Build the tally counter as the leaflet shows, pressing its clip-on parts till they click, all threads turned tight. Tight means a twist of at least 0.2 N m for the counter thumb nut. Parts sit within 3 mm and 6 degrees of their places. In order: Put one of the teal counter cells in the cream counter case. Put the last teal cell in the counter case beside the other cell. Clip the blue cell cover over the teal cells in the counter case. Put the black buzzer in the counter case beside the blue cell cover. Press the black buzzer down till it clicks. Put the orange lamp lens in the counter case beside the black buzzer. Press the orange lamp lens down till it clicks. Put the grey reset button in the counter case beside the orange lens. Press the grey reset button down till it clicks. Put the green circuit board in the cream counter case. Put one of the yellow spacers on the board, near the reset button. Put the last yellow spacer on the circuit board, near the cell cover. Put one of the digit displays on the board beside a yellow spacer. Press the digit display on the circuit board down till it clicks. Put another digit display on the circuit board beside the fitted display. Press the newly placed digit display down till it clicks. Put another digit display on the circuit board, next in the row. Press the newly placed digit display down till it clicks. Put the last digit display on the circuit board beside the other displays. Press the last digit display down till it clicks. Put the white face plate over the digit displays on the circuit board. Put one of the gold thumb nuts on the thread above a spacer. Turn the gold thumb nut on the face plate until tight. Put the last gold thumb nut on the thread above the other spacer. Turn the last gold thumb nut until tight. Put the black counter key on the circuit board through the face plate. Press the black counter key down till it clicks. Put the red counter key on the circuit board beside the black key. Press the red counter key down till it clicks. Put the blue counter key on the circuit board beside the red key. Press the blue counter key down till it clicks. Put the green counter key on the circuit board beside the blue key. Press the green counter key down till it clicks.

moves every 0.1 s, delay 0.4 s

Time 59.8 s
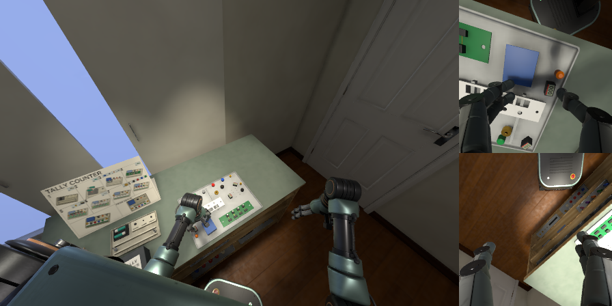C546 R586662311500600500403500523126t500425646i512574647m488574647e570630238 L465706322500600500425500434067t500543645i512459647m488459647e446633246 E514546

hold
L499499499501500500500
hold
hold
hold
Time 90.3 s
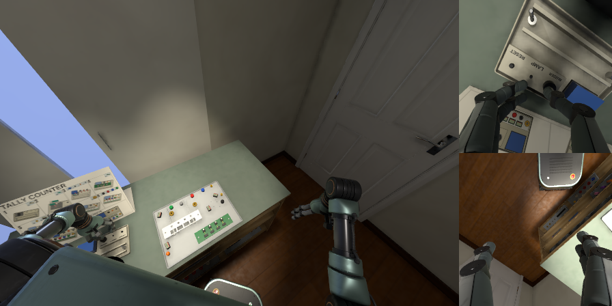C546 R586661311500600500403500523126t500425646i512574647m488574647e571630238 L347704309501600501439501421019t500517645i512480646m488480646e376595252 E514546

L563499484500530499500
L564499483500530499500
L564499484500530500500
L564499484500530500500
L562499485500530500500
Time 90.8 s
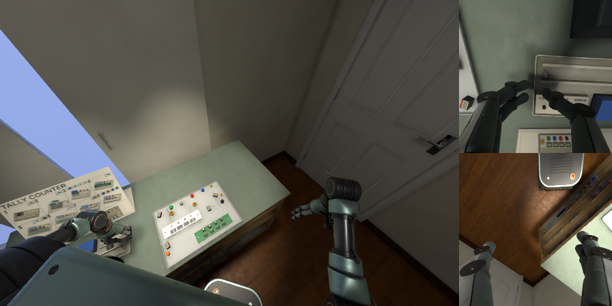C546 R586662312500600500403500523126t500425646i512574647m488574647e570630238 L378703302501600500407501463019t500519645i512482646m488482647e374592242 E514546

L557500486500531500500
L548502488500529500500
L538506489500527500500
L527509492500521500500
L515510495500515500500
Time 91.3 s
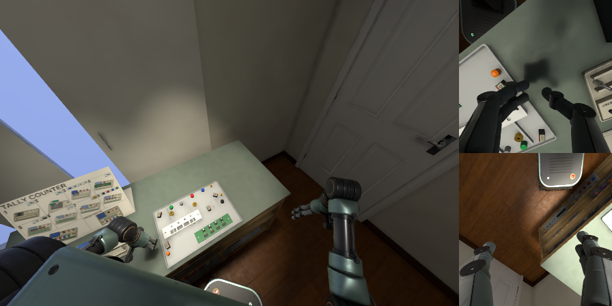C546 R586662312500600500403500523126t500425646i512574647m488574647e570630239 L410703294500600500401500516019t500519645i512482646m488482647e387607228 E514546

L506508498500508500500
L501504499500504500500
hold
hold
hold
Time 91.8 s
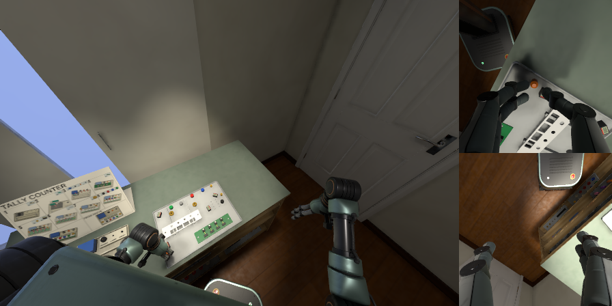C546 R586662312500600500403500523126t500425646i512574647m488574647e570630239 L425707291500600500415500552019t500519645i512482646m488482647e402616222 E514546

hold
hold
L500500499
L499500499
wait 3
L499504499
L499508500
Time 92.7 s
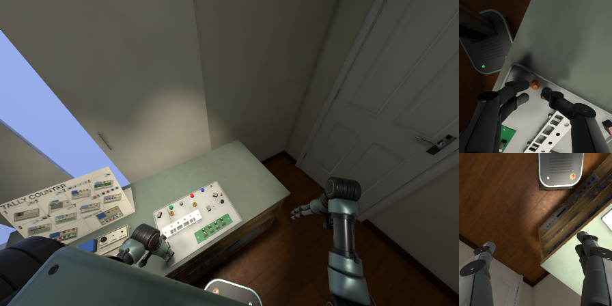C546 R586662312500600500403500523126t500425646i512574647m488574647e570630238 L425708290500600500416500554019t500519645i512482646m488482647e402617222 E514546

L499512500
L500513500501500500500
L500511499
L500507499
L500503499
hold
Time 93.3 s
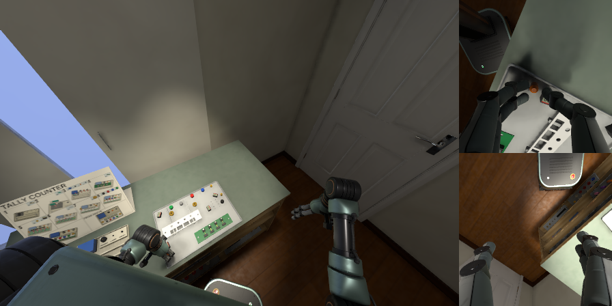C546 R586662312500600500403500523126t500425646i512574647m488574647e570630239 L424712291500600500416500554019t500519645i512482646m488482647e403618222 E514546

hold
Lt500497500i500504500m500504500
L499500498t500496500m500505500
L499501498i500505500m500505500
Lt500496500i500505500m500505500
L500500499t500496501i500505500m500505500
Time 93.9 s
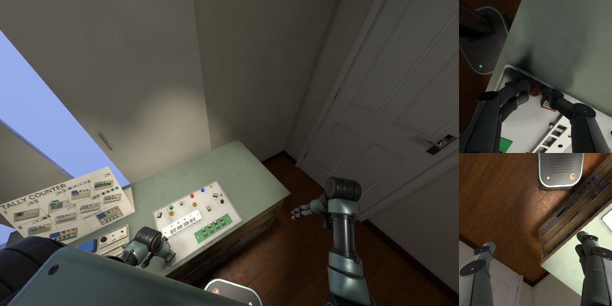C546 R586662312500600500403500523126t500425646i512574647m488574647e570630238 L424714291500600500416500554018t500518645i512483646m488483647e406619223 E514546

Lt500501501i500505500m500501500
Lt500502500i500505500
Lt500495498i500502499m500504498
Lt500488496i500506497m500509497
Lt500482493i500510495m500513495
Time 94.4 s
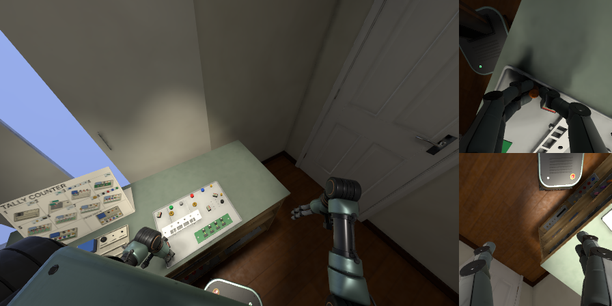C546 R586662312500600500403500523126t500425646i512574647m488574647e570630238 L424715291500600500416500554008t500513646i512489647m488488647e406619223 E514546

Lt500488495i500508496m500510496
Lm500511496
hold
hold
hold
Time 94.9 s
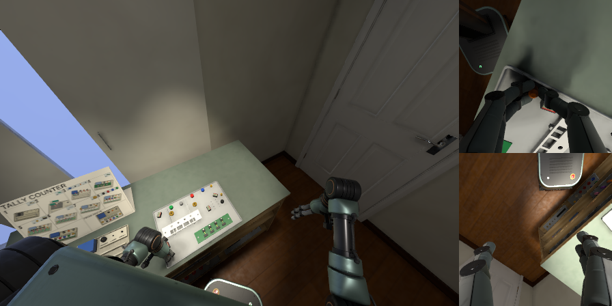C546 R586662312500600500403500523126t500425646i512574647m488574647e570630238 L424715291500600500416500554004t500511645i512491646m488488647e406619223 E514546

hold
L500499499
L500496499
L500491499
L500484499
L500479499
L500475499
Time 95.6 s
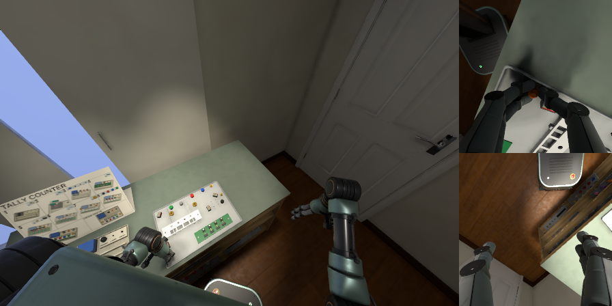C546 R586662312500600500403500523126t500425646i512574647m488574647e570630239 L424714291500600500416500554004t500511645i512491646m488488647e406619223 E514546

L500474499
L501480499
L501487499
L500494499
hold
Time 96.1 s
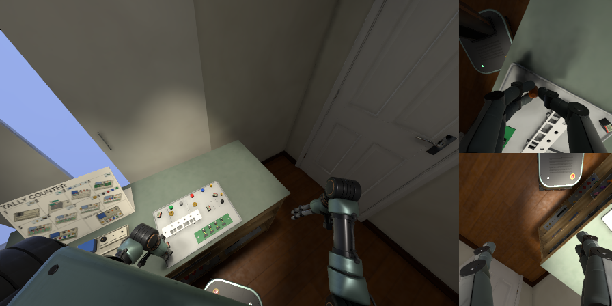C546 R586662312500600500403500523126t500425646i512574647m488574647e570630239 L424704291500600500416500554003t500511645i512492646m488489647e399615222 E514546

hold
hold
Li500505498
hold
hold
